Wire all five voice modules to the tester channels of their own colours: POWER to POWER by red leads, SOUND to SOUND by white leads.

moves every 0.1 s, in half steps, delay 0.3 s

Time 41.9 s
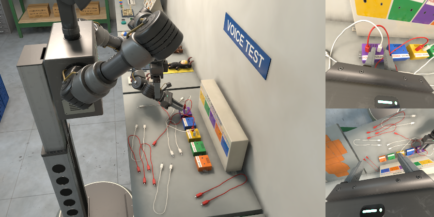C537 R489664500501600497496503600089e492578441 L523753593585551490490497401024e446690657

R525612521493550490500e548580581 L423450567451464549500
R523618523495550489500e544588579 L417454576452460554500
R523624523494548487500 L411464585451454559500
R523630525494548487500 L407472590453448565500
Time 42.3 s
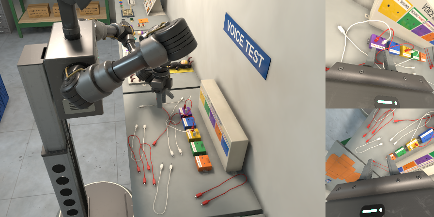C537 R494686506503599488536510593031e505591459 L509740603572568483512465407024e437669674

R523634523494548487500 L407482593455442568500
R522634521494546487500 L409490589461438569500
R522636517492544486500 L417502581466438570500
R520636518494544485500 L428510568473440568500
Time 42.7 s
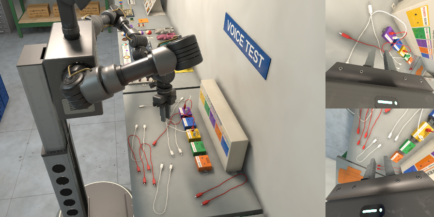C537 R499711510505598482565511575024e513610475 L492732618549584476553450432024e424650683

R519632516496542483500e492610555 L450518550480450558500
R516626516497540485500 L467524533488462545500e522498497
R513604511496534488500 L484518516494480526500
R507582507497526490500
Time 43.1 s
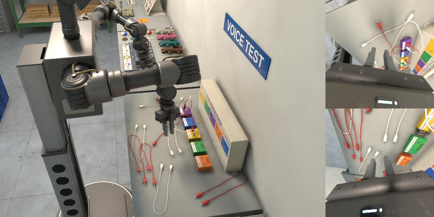C537 R503737514506597475585508551024e515633487 L476732634519593469592471472024e414644686

R504550502500514493500 L497502500500498503500
R500522500500506497500
hold
hold
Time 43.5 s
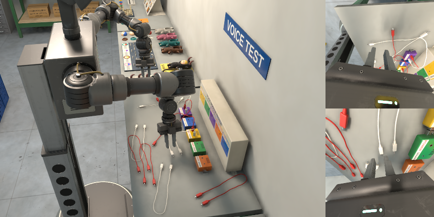C537 R506759516508595470596501529024e512651495 L472735639505594466599490490024e417644686

hold
R506516501
R510534503502500499500 L500498500
R508540501
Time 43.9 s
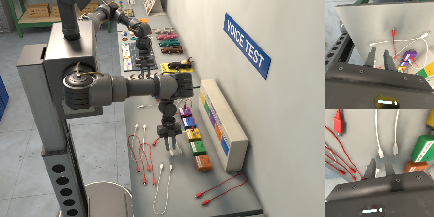C537 R506762516508595470596500527024e512654495 L471735638505594466599491490024e417644685

R504532502503500500476e495532493
R500518500e497524492
hold
hold
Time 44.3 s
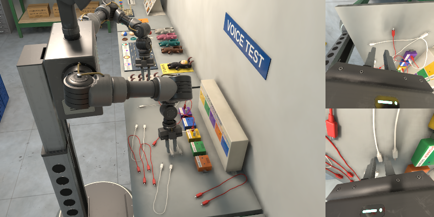C537 R507767517508595470596500527024e511658496 L471735639505594466599491490024e417644685

R502498499
R504468499502502499500
R512434499508506494500
R523412498533518481500
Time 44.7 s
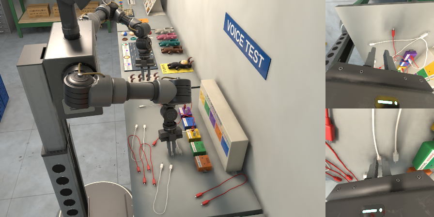C537 R507769517508595471596500527012e510660495 L471735639505594466599491490024e417644685

R535410497558530468500
R545424498578538465500
R549440500585540467500
R553460502588538472500
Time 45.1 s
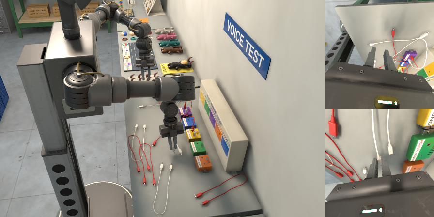C537 R509758517512597479597492522012e514652488 L472735639505594465599491490024e417644685

R555474505588536479500e432602259
R562486500586532483500e389644270
R570492495584530484500e365656316
R576502493584526484500e376636387
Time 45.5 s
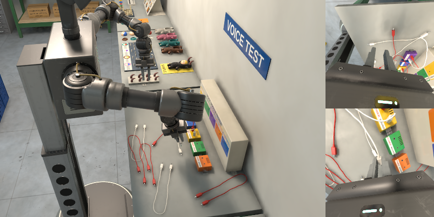C537 R518746517534591525594469485012e516650450 L471735638505594466599491490024e417644685

R578514496587522488500
R568526499575514491500
R549538500556508492500
R526536502534504496500
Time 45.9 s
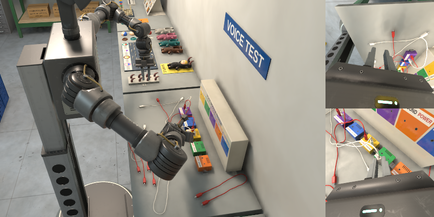C537 R529744518548567557586478454012e495676415 L471735638505594466599491490024e417644686

hold
hold
R498502501
R498502501500500500500
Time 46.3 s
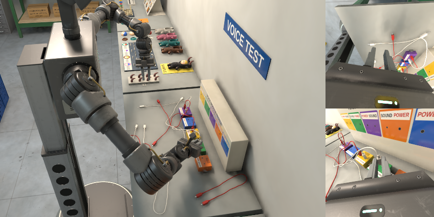C537 R541750518556533576580499441012e485691416 L472735639505594466599491490024e417644685

R500504503
R498510501
R498516501
R500518500
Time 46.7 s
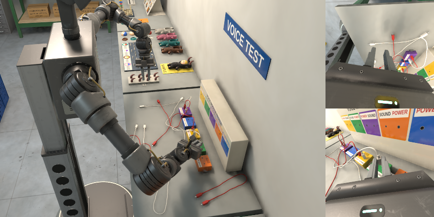C537 R541751518557531576580500440012e485692417 L471735639505594466599491490024e417644685

R500516500
R500514500
R500516500
R500522500
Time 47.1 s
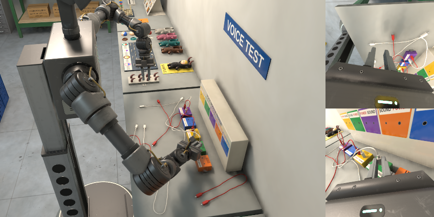C537 R541753518557531576580500440012e485694418 L471735638505594466599491490024e417644685

R498534501
R498536501
R498538501
R498532501
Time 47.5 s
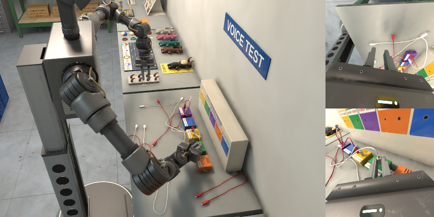C537 R541755518557531576580500440012e484695419 L471735638505594466599491490024e417644685

R500528503
R500516503
R500504503
R500502503
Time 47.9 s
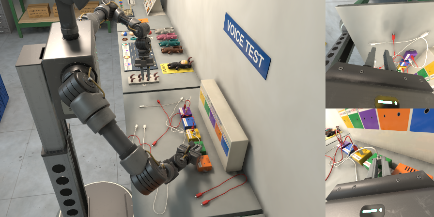C537 R541758518558528577580500440012e483698421 L471735638506594466599490490024e417644685

hold
hold
hold
hold
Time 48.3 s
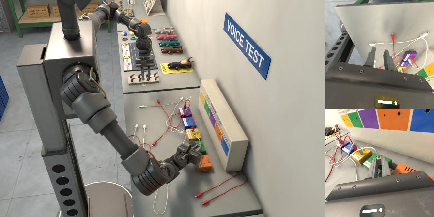C537 R541758518557530576580500440012e483697420 L472735638505594466599491490024e417644685

R498500501
R498498501
hold
hold
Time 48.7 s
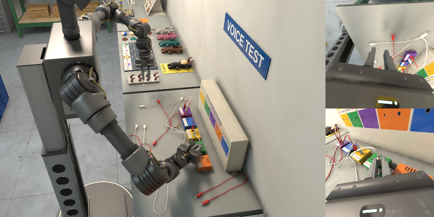C537 R541758518557531576580500440012e483697420 L471735638505594466599491490024e417644685

R498498501500500500512
hold
hold
R498498501
R497496495
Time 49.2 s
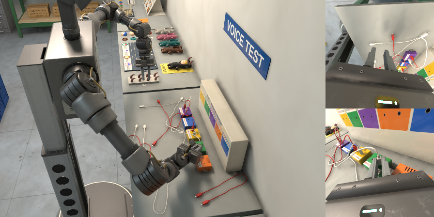C537 R541758518557531576580500440012e483696420 L471735638505594466599491490024e417644685

R482488474
R461476452496498501500
R436462437472496505500
R418450433447494508500e504400416
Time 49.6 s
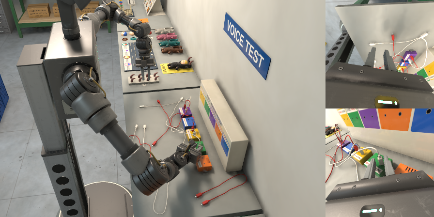C537 R541757517557531576580500440024e483696419 L471735639505594466599491490024e417644685

R404450433429490511500
R395460435424486514500
R394474440427482518500
R395484442431482517500e565414523
